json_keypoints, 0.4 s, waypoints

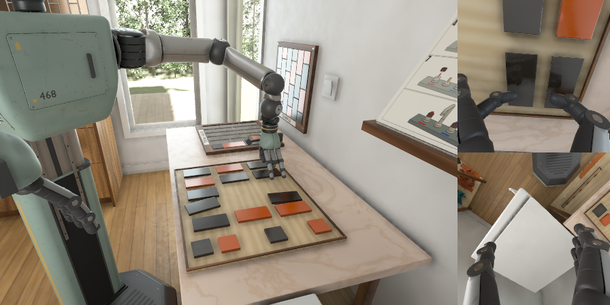R 469 -290 290, 0 0 -100, 0 100 0, 126, tips 0 -75 145, 23 74 147, 0 74 147, -23 74 147. L 468 485 33, 0 0 -100, -70 72 0, 47, tips 0 33 129, 23 -102 129, 0 -32 131, -23 -103 129. Base. Camera 782 -355 520, -45 78 -44, 87 50 0
{"right": {"points": [469.6, -289.9, 409.6, 469.3, -363.1, 289.7, 469.4, -217.0, 289.6], "thumb": [0.0, -75.3, 145.1], "index": [23.0, 73.6, 146.7], "middle": [0.0, 73.6, 146.7], "ring": [-23.0, 73.6, 146.7]}, "left": {"points": [467.9, 484.7, 153.2, 444.6, 508.8, 33.2, 491.7, 460.6, 33.3], "thumb": [0.0, 33.1, 128.9], "index": [23.0, -102.4, 129.2], "middle": [0.0, -32.0, 131.0], "ring": [-23.0, -102.9, 128.9]}, "base": [0.0, 0.0, 0.000]}

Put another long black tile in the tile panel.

{"right": {"points": [469.3, -289.9, 409.8, 469.1, -362.9, 289.8, 469.3, -216.8, 289.9]}, "left": {"points": [479.0, 462.1, 149.1, 455.9, 486.0, 29.0, 502.8, 438.1, 29.2], "thumb": [0.0, 33.7, 129.0], "index": [23.0, -102.9, 129.6], "middle": [0.0, -32.0, 130.9], "ring": [-23.0, -102.8, 129.0]}, "base": [0.1, -0.1, 0.000]}
